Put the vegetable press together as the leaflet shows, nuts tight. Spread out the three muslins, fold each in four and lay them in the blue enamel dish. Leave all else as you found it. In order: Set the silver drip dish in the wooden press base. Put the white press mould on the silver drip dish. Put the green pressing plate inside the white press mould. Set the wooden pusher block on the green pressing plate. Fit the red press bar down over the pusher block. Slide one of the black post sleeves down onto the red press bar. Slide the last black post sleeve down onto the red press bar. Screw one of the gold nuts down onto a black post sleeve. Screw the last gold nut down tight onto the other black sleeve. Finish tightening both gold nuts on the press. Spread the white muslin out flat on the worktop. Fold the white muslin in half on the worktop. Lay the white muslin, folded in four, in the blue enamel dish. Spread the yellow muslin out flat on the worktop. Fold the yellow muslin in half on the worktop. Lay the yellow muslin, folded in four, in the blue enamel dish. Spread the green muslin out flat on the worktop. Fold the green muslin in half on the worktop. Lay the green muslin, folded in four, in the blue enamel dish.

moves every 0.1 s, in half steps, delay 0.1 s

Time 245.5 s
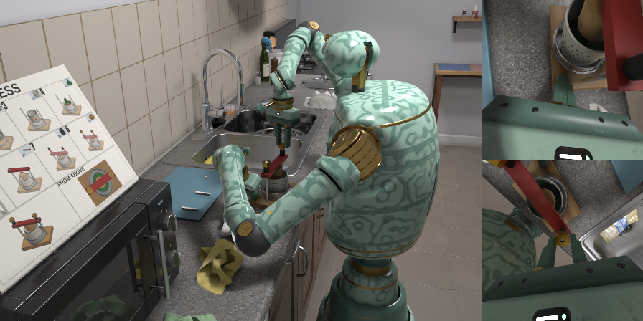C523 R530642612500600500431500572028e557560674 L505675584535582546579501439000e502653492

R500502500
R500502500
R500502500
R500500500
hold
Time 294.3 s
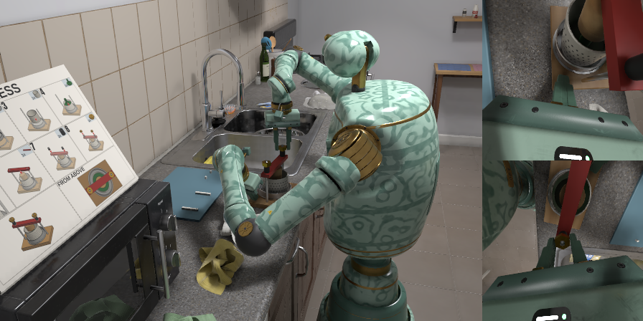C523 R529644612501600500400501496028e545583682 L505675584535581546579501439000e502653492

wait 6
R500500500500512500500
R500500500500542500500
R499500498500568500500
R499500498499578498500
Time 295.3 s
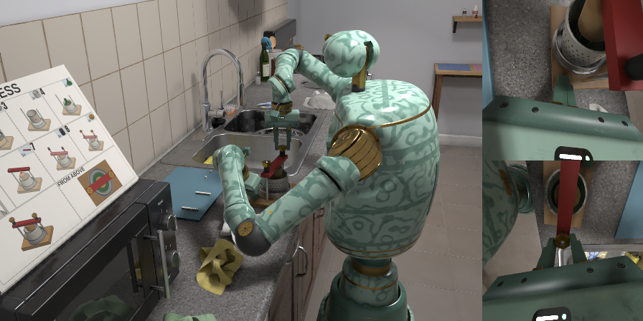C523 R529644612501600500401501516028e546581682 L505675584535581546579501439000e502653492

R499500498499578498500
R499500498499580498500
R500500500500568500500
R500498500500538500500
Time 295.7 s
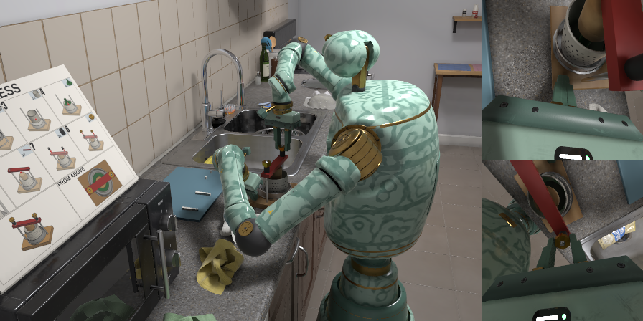C523 R529644612501600499426501567028e549575681 L505675584535582546579501439000e502653492

hold
hold
R500500500500500500515
hold
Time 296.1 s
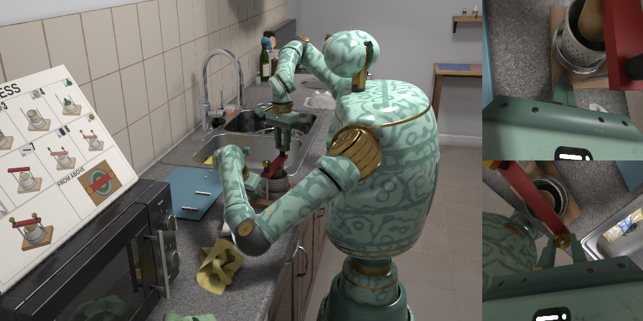C523 R529644612501600499433501574028e550573680 L505675584535581546579501439000e502653492

hold
hold
hold
R500500500500486500500
R500500500500450500500
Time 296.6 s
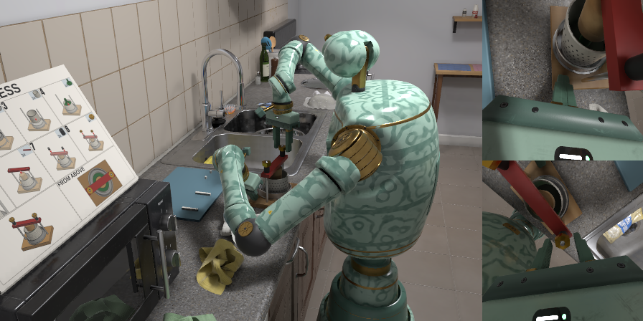C523 R529644612501600499433501574043e550573680 L505675584535581546579501439000e502653492

R499500498500418500500
R500500500500406500500
R500500500500420500500
R500500500500456500500
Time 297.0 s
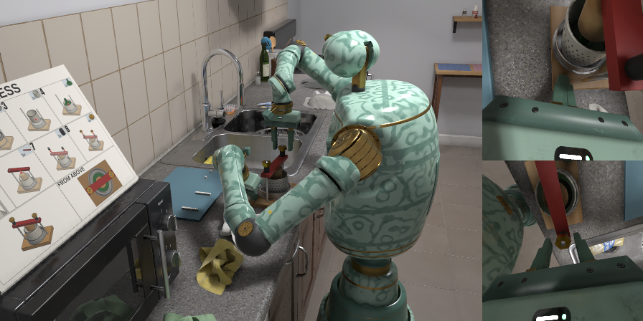C523 R529644612501600500405501532043e547579681 L505675584535581546579500439000e502653492

hold
hold
hold
R498500499
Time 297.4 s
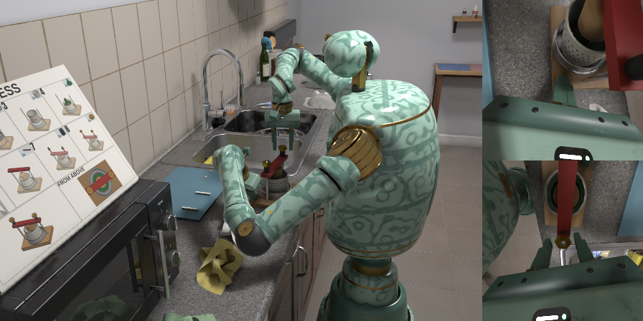C523 R529644611501600500401501513043e546581682 L505675584535581546579501439000e502653492

hold
R500500500
hold
R500500500500500500460
R500500500500500500460
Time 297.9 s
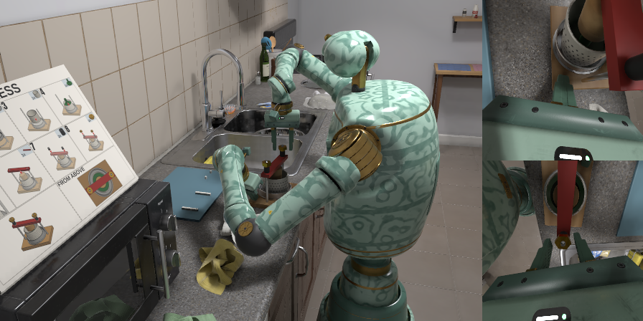C523 R529644611501600500401501513038e546581682 L505675584535581546579501439000e502653492

R500500500500500500463
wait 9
R500500500
hold
hold
R500500500500504500500
R500500500500512500500
R500500500500518500500
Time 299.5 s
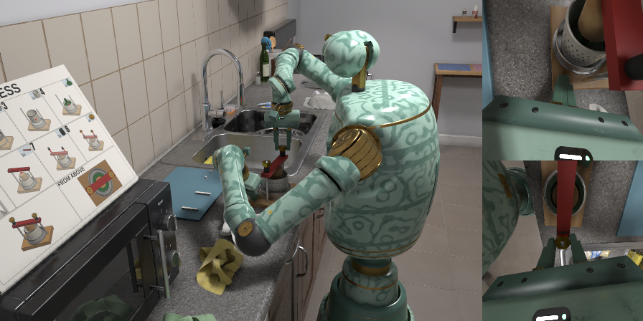C523 R529644611501600500401501514028e546581682 L505675584535581546579501439000e502653492

R500500500500520500500
R500500500500522500500
R500500500500522500500
R500500500500522500500
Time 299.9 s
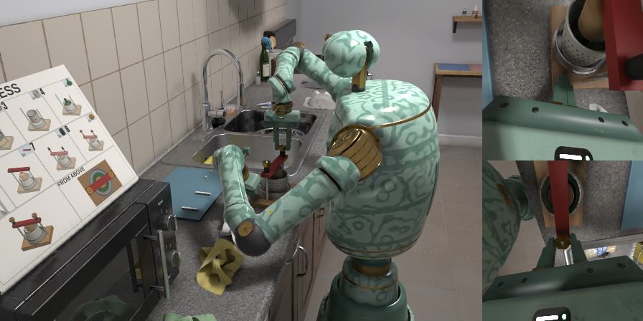C523 R529645611501600500404501528028e547579681 L505675584535581546579501439000e502653492

R500500500500522500500
R500500500500522500500
R500500500500522500500
R499500498500522500500
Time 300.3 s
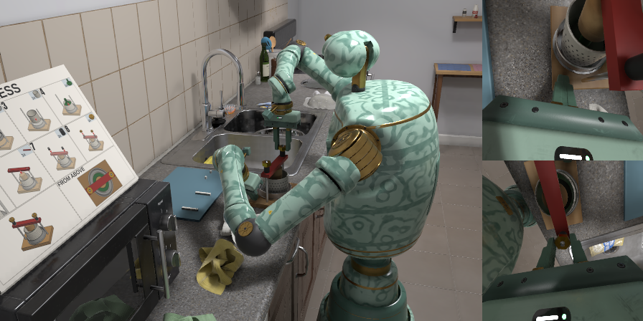C523 R529645611501600499409501542028e548577681 L505675584535581546579501439000e502653492

R499500498500520500500
R500498500500520500500
R500498500500522500500
R500498500500522500500
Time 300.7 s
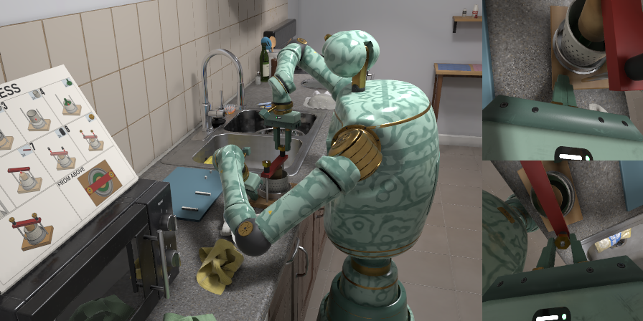C523 R529645611501600499418501557028e549575681 L505675584535581546579500439000e502653492

R500498500500522500500
R500498500500522500500
R500498500500522500500
R500498500499518498500
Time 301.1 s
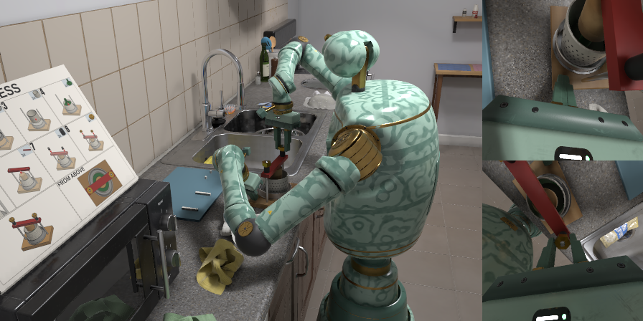C523 R529645611500600499428501569028e549573680 L505675584535581546579501439000e502653492

hold
hold
R500498500500500500515e503492495
Re503492495
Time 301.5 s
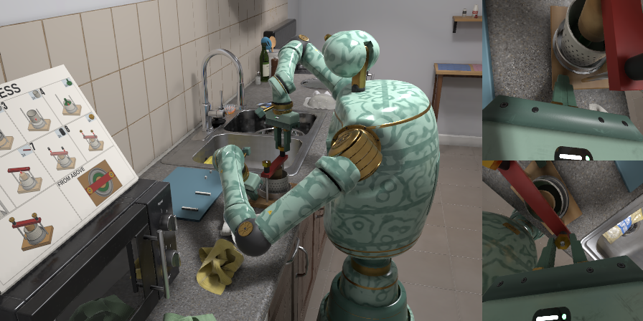C523 R529645611501600499432501574028e549573680 L505675584535581546579500439000e502653492

hold
hold
hold
hold
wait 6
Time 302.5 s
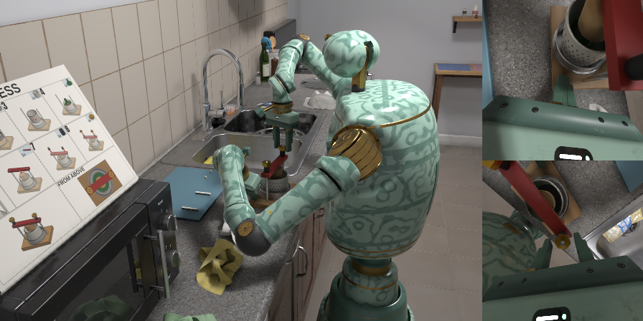C523 R529644611501600499432501574043e550572679 L505675584535581546579501439000e502653492

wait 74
R500498500
R501494502
hold
hold
R500500500
